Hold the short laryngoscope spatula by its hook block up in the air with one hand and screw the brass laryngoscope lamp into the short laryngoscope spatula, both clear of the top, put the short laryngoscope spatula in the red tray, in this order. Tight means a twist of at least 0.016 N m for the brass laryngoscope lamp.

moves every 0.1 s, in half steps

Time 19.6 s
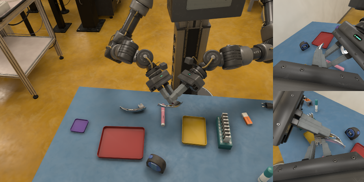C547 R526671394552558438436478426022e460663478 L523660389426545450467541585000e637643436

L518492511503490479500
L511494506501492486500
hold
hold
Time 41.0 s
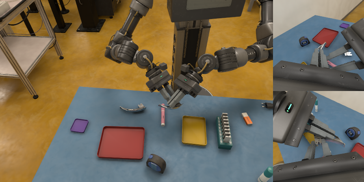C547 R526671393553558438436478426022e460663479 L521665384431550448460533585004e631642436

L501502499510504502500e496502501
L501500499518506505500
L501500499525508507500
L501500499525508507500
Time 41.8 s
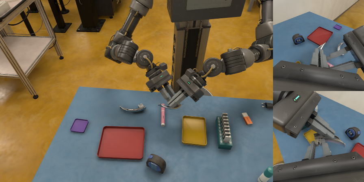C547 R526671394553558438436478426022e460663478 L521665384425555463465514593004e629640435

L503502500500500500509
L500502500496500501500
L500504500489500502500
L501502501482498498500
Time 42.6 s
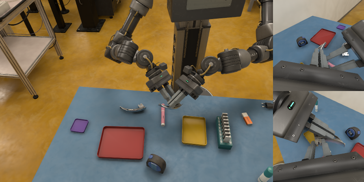C547 R526671394553558438436478426022e460663478 L521666384427550454463527589004e631643437

hold
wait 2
L500502500500500500490
L500502500503500500500
L500502500510504502500
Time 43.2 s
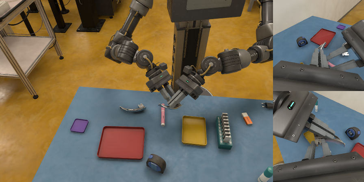C547 R526671393553558438436478426022e460663478 L521666384427550454463527589004e631643437

L501500499520508504500
L501500499525510507500
L501500499525508507500
L500500500515506505500
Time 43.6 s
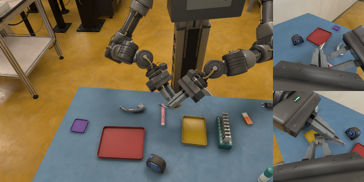C547 R527671393553558438436478426022e460663478 L521666384422553467467511594004e630640435

hold
L500500503501500499500
L501500501
hold
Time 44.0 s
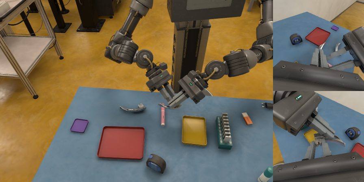C547 R526671394553558438437478426022e460663478 L521665384421553469468508594004e630640435

L500502500500500500509
L500502500493498501500
L500502500486494499500
L501502501480492496500
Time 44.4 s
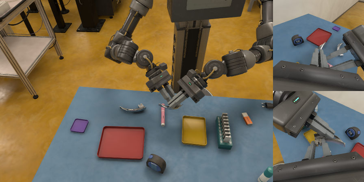C547 R526671393553558438436479426022e460663478 L521666384422551463466515593004e631642436

L501502501479492495500e503520513
L500502500486494496509
hold
hold
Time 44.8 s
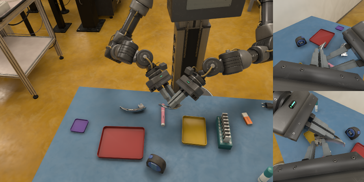C547 R526671394553558438436478426022e460663479 L521666384425549456463523590004e631644438

L500502500500500500490
hold
L500500500510504502500
L500498500521508505500
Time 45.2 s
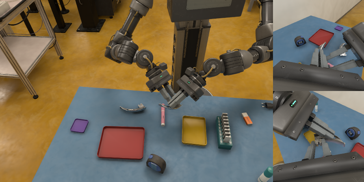C547 R526671394553558438436478426022e460663479 L521666384423550460464519592004e631644437

L501500499525510507500
L500500500525510507500
hold
L500498500504502502500
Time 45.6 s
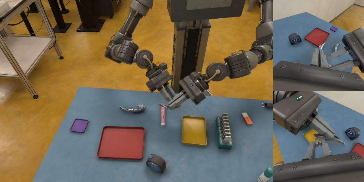C547 R526671393553558438436478426022e460663479 L521665384420552471469505595004e630640435

hold
hold
L501498501501500499510
L501496501501500499505
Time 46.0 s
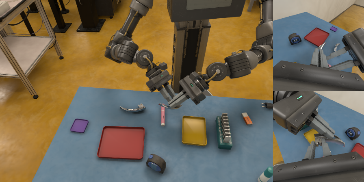C547 R527671394553558438437478426022e460663479 L521665384420552471469505595004e630640435

L503490503497500500500
L507486505493498498500
L515484508489494497500
L522484513485494495500
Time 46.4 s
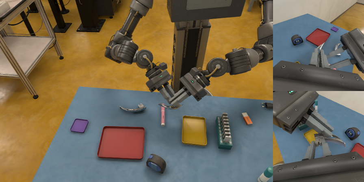C547 R526671393553558438436478426022e460663479 L523663385421552466467511594007e632641435

L529484517486494496500
L530484516490496498500
L521490508
hold
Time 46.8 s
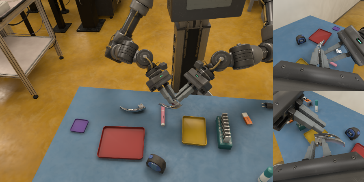C547 R527671394553558438436478426022e460663479 L528660387423551461465517592007e638643436

hold
L499500501
R499498499 L503496503
R486500491499508499500 L516486509
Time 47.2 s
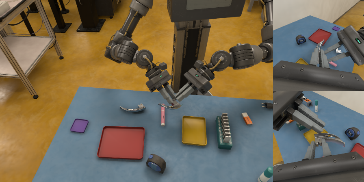C547 R526670393552558437436478426022e460663479 L528660388423551461465517592007e639643436

R471504480500516497500 L534472518
R456506469500526494500 L556460527500498500500e547500498
R444508458498534491500 L576452534503496500500e559498501
R436508455498536491500 L591462537507492502500
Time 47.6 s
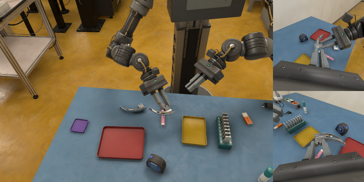C547 R516672386542555428422482441022e461665482 L541651394424551460463516592007e648643436

R433508455498538491500 L600476537514486504500
R433508455498538491500 L601492536517480504500
R435508454498538491500 L597500534518480505500
R435508454499538490500 L581504527517482504500
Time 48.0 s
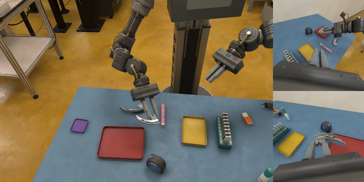C547 R502674376525552418408487464022e465669485 L562649401427553456450504587007e664643439

R433508455498538491500e535522501 L561502521513488502500
R432510456498538491500e538522498 L533502510
R430512458498538491500 L511502503503498500500
R432512456498538491500
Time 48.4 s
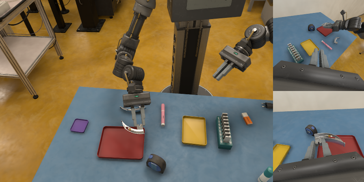C547 R488676367506550414401493490022e471672484 L568650403429554455447500585007e671642441

R433520458498538491500
R440540462498536491500
R451558469499530493500
R468562483499518496500
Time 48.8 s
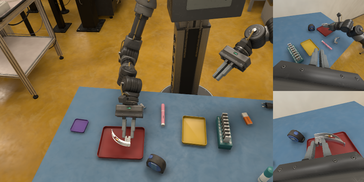C547 R476686359489550414401499512022e476674482 L568650403429554455447500585007e671642441

R486558494
R500544500499502501500e494500508
R501530501e488496505
R501518501e491496502
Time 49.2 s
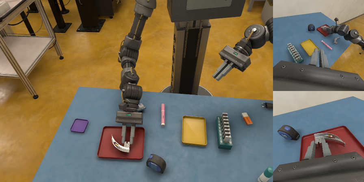C547 R475694359487550414401499514022e475674483 L568650403429554455447500585007e671642441

R501512501e499500501
R501510504
R501508507
hold
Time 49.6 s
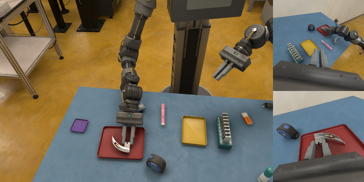C547 R475696360487549414401499514022e475674484 L568649403429554455447500585007e671642441

hold
R501506501
hold
R501506501503500500511
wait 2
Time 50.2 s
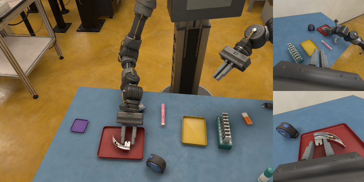C547 R475697360487549414401499514033e475674484 L568650403429554455447500585007e671642441

hold
hold
R501498501
R501494504
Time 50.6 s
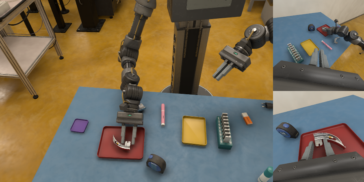C547 R476696360487550414401499514033e475674484 L568650403429554455447500585007e671642441

R501488510
R502480517
R503466524
R507450532
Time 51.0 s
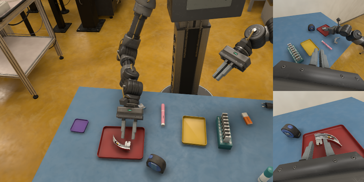C547 R476691364487550414401499514033e473674487 L568650403429554455447500585007e671642441

R506434537e486498520
R506424540e486498518
R506420543e485496510
R506422540e487494503
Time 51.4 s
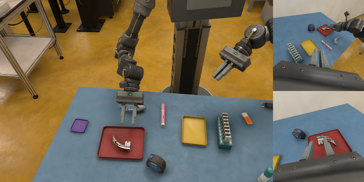C547 R478675373487550414401499514033e470674491 L568650403429554455447500585007e671642441

R504436531e492494494
R503454521e495494488
R502476511e499496490
R500490503
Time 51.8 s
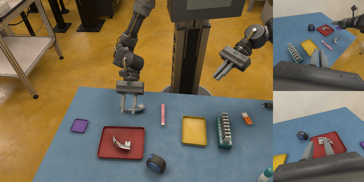C547 R478667377487550414401499514033e469673490 L568650403429554455447500585007e671642440

hold
hold
hold
hold
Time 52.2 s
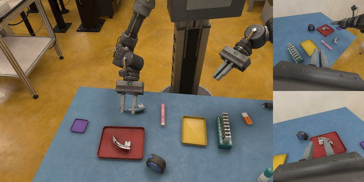C547 R478666377487550414401499514033e469673490 L568650403429554455447500585007e671642441

hold
hold
hold
hold
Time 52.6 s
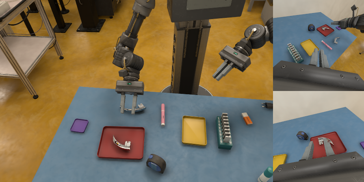C547 R478666377487550414401499514033e469673490 L568650403429554455447500585007e671642441

done
